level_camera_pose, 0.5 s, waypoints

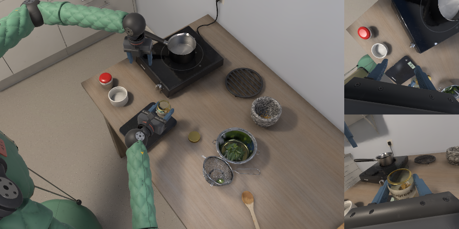R -89 1305 873, 51 21 84, 85 -1 -52, 60. L -186 1200 1045, 0 100 0, 98 0 -18, 72. Camera 1450, -4 84 54, 100 4 0
R478826468551521584585499448060 L454800511500600500598500482072

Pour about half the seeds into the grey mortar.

R456840466539521590592500460050
